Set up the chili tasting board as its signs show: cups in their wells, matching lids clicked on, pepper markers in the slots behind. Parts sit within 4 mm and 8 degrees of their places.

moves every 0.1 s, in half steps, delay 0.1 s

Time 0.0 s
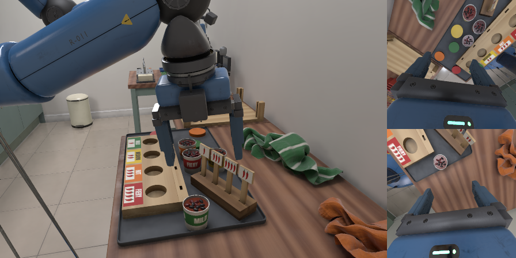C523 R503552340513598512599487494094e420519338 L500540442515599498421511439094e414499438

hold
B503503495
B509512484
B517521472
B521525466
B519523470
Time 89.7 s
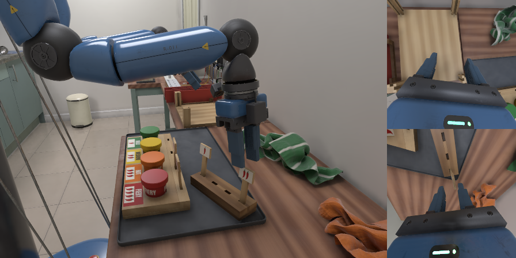C523 R525569365511599487580500560032e439514369 L505564507562579496495500400067e395520477

hold
hold
R500510500
R500522500
R500528500
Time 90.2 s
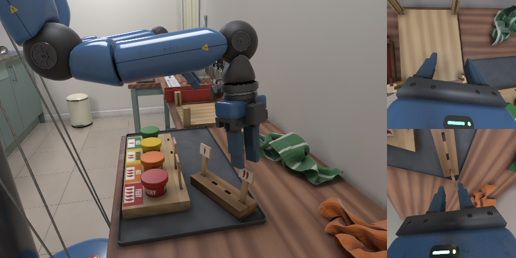C523 R525571365510598486580500560032e439514369 L504564507562579496495500400067e395520477

R500528500500500500490
R500526500
R500522500
R500512500
hold
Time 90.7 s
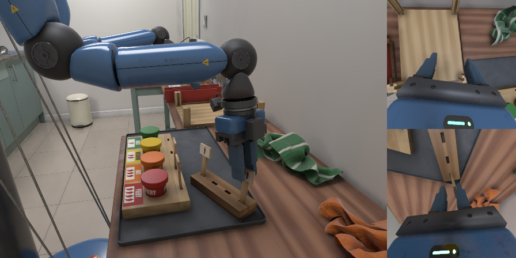C523 R525577365510598486580501560025e440514369 L504563507562579496495500400067e395520477

hold
R500500500502500500478
hold
hold
hold
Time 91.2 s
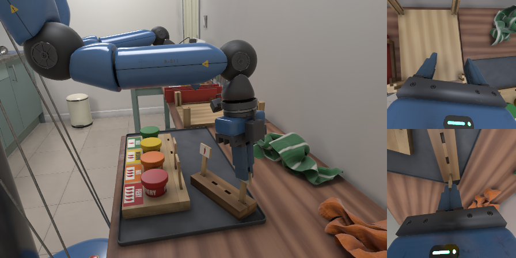C523 R525578365510599487580500560004e440514369 L504563507562579496495500400067e395520477

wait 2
R500482500
R498464500
R497456506
R494458517498504500500
R481472548498510500500
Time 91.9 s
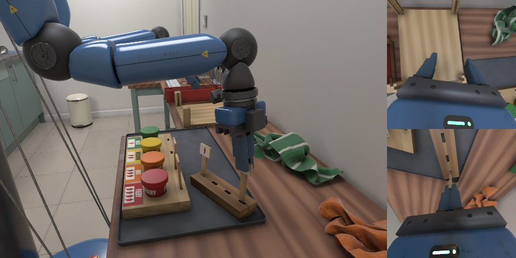C523 R525573365510599487580500560004e439514369 L504564507562579496495500400067e395520477

R469490580500514500500
R463500597500518500500
R461502599500518500500
R453502598502518500500
R446504593502520502500
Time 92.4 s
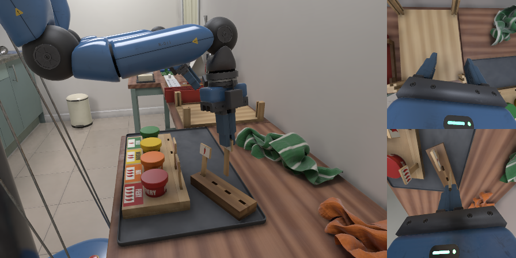C523 R517568386509598484587500549004e435516375 L504564507562579496495500400067e395520477

R439504587502520502500
R433502582500518500500
R424502575500518500500
R419502569502518500500
R421504565502518502500
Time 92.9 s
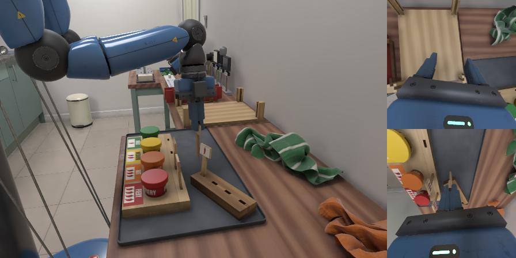C523 R500569410506598483595500532004e428517379 L504564507562579496495500400067e395520477

R428506556500516502500
R448508542500512500500
R469512526502508500500
R485510512
R496504502500500502500
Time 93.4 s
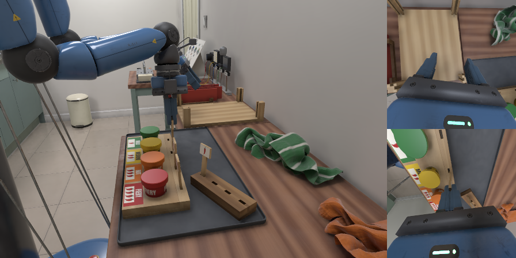C523 R483571423504598483598499519004e422518380 L504563507562579496495500400067e395520477

hold
hold
R500502500
R500508500
R500512500
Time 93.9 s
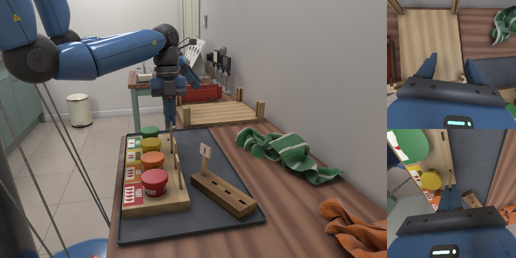C523 R483572424503598483598500519004e422518380 L504564507562579496495500400067e395520477

R500514500
R500516500
R500516500
R500514500
R500512500
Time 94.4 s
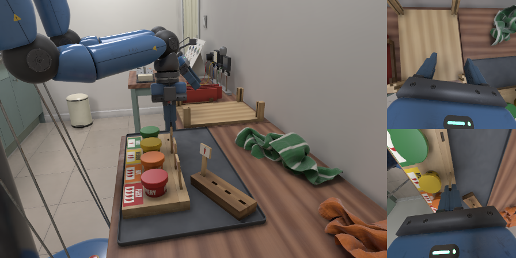C523 R483576424503598483598500519004e422518380 L504564507562579496495500400067e395520477

R500508500
hold
hold
R500500500500500500528
hold
hold
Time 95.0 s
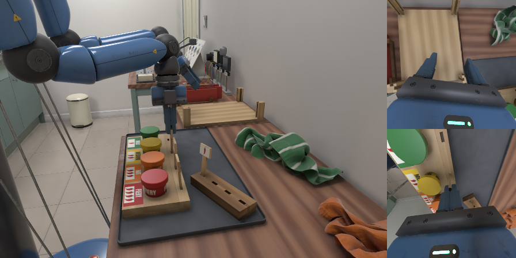C523 R483578424503598483598500519004e422518380 L504563507562579496495500400067e395520477

hold
hold
hold
R498496498
R498484500
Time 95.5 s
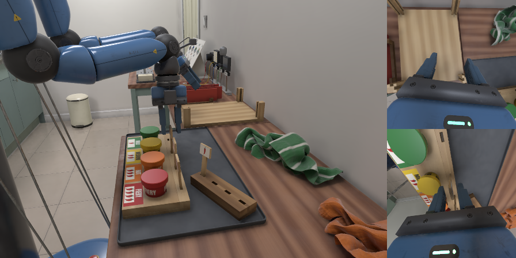C523 R483578424503598483598500519032e422518380 L504564507562579496495500400067e395520477

R502470498
R514458480498492498500
R526454461498484498500
R540468441496478498500
R550486426494472499500
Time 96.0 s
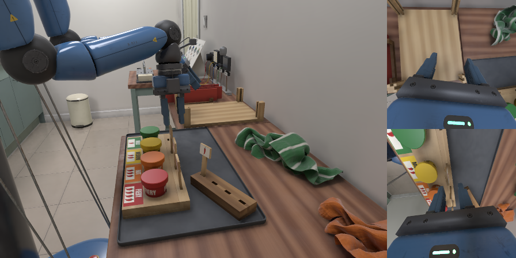C523 R487568418506598482596499527032e421518379 L504564507562579496495500400067e395520477

R554498422494468499500
R556502421494468497500
R550504428494470497500
R543504437494474497500
R533502454496482496500
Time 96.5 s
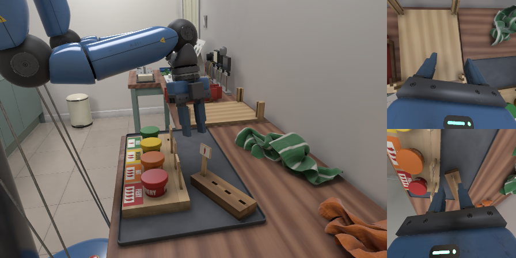C523 R500568399512597480586500551032e422519375 L504564507562579496495500400067e395520477

R521502471498488498500
R511500487
hold
hold
hold
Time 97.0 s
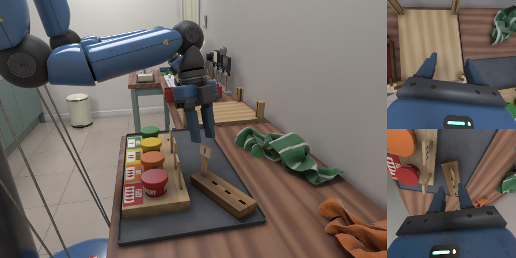C523 R505569392515597479580500560032e423519373 L504564507562579496495500400067e395520477

hold
R500510500
R500522500
R500528500
R500530500500498500490
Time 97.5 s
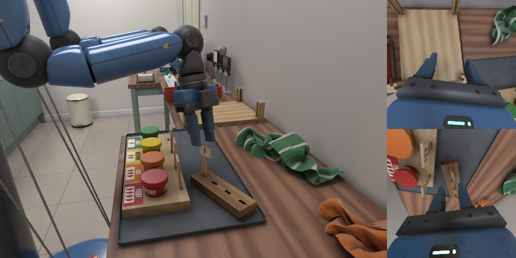C523 R505572392515597479580500559032e423519373 L504563507562579496495500400067e395520477

R500528502
R498522500
R498512500
hold
hold
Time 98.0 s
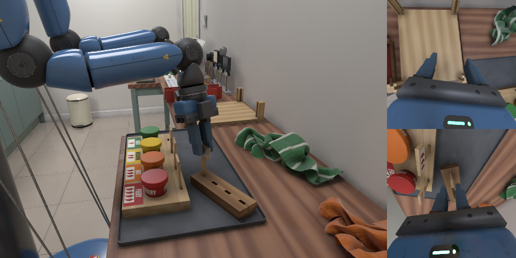C523 R505578392515597479580500560022e422519373 L504564507562579496495500400067e395520477

R500498500500500500478
hold
hold
hold
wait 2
R500484500
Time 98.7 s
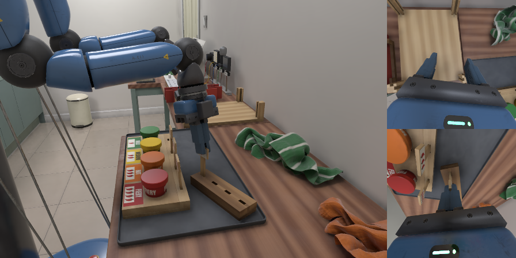C523 R505577392515597479580500560004e422519373 L504564507562579496495500400067e395520477

R498468504500502500500
R489464529500506500500
R478470557500510500500
R469480580500514500500
R464492591500518500500
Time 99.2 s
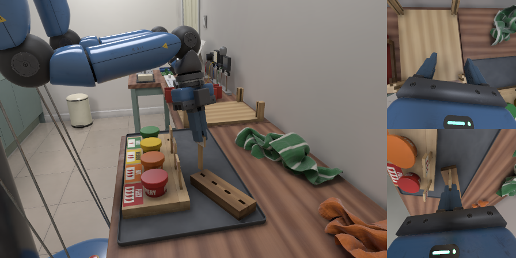C523 R503571398515597479582500557004e423519375 L504563507562579497495500400067e395520477

R464498593500518500500
R464498593500516500500
R462500593502516502500
R462500593502518502500
R462500593502518500500
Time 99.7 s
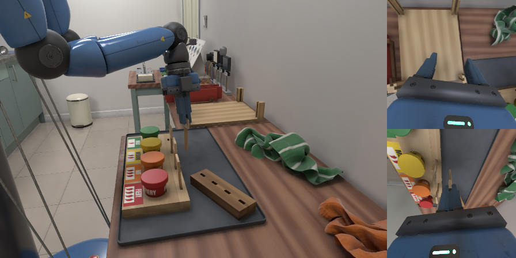C523 R493570424511596476590500543004e427516384 L504564507562579496495500400067e395520477

R460500591500518500500
R456500575500522500500
R456500555502522500500
R465506526502518502500
R476510503500512502500
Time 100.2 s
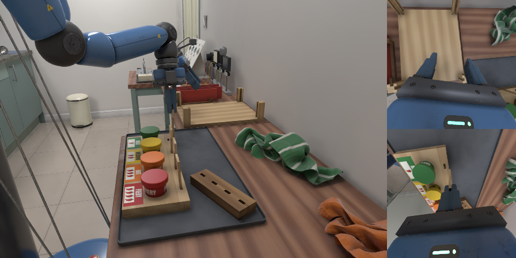C523 R483570444507596474596500526004e429512396 L504564507562579496495500400067e395520477

R489506495
hold
R500500500
hold
hold
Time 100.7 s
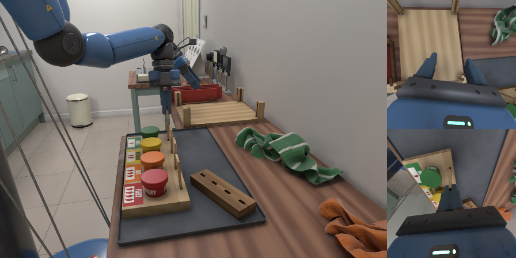C523 R478571446505597474598500519004e428513396 L504563507562579496495500400067e395520477

R500504500
R500508500
R500512500
R500514500
R500516500
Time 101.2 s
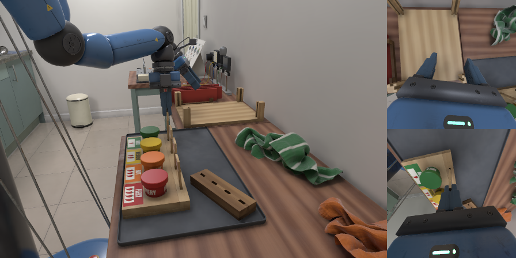C523 R478573446505596474598500519004e429513397 L504563507562579496495500400067e395520477

R500516500
R500514500
R500512500
R498508500
hold
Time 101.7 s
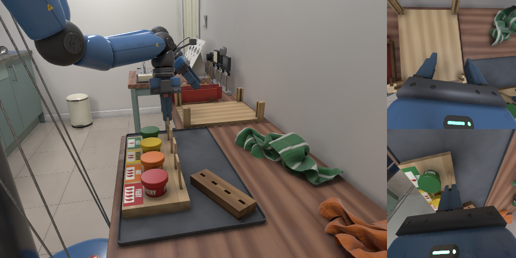C523 R478577446505596474598500519004e429512397 L504564507562579496495500400067e395520477

hold
hold
R500500500500500500528
hold
hold
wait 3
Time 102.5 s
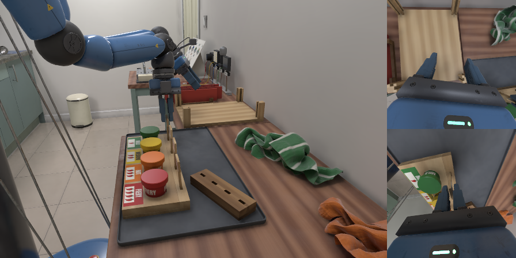C523 R478578446505596474598500519021e429512397 L504564507562579496495500400067e395520477

hold
hold
R500490500
R500474500
R502458498506502501513
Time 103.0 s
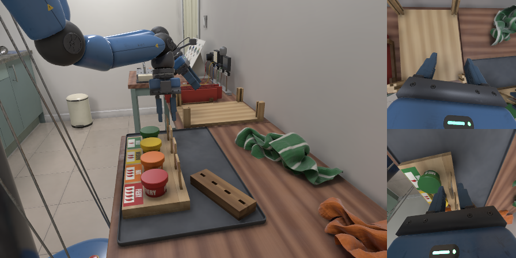C523 R478577446505597474598500519032e429512397 L504564507562579496495500400067e395520477

R504448496516506502500
R506446495525510503500
R508450495529512505500
R509456495531512505500
R509462493528512503500
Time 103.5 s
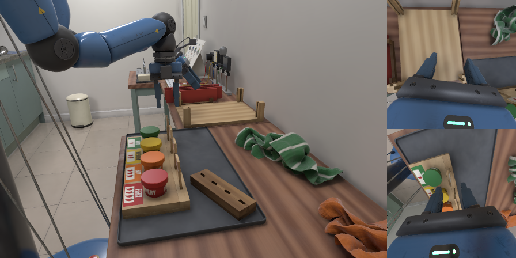C523 R480564446501600491599500513045e427515391 L504563507562579496495500400067e395520477

R508470495523510504500
R504480498516506502500
R502488500510502501500
hold
hold
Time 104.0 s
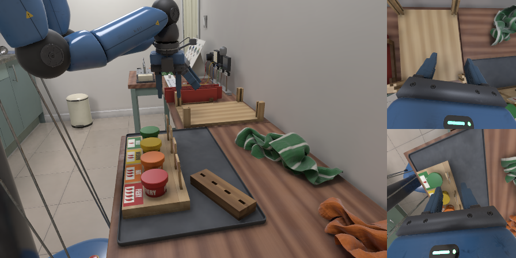C523 R481557444499600510600500506045e425517385 L504564507562579496495500400067e395520477

hold
hold
hold
hold
hold
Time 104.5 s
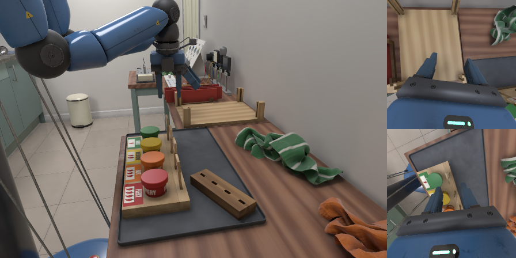C523 R481556445499599511600500506045e425517385 L504564507562579496495500400067e395520477

hold
hold
hold
hold
hold
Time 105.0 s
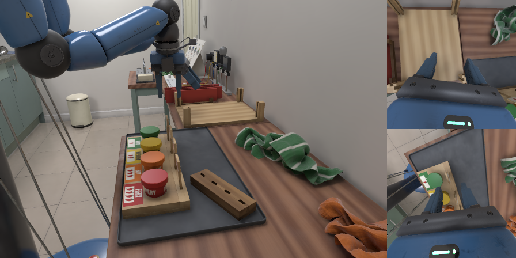C523 R481556445499599510600500506045e425517385 L504564507562579496495500400067e395520477

done
